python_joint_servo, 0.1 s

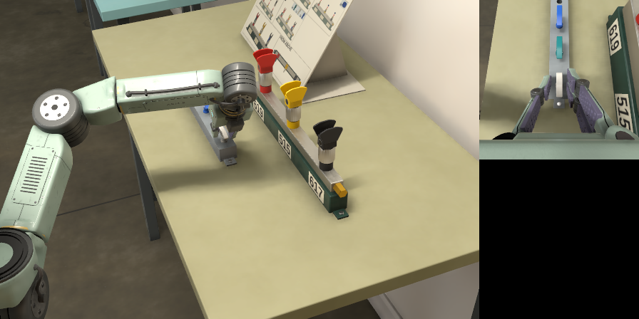R joints -66 116 90 83 -82 -102 78, 744 342 73, 1 57 -82, 100 -1 0, 28. Torso joints 614. Base. Camera 385 -838 921, 25 75 -61, 94 -35 -5
arm.servo_j([-1.147, 2.031, 1.575, 1.442, -1.432, -1.783, 1.357])
arm.gripper.move(0.028)
torso.move(0.614)
base.move(0.000, 0.000, 0.000)

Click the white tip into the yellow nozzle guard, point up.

arm.gripper.move(0.000)
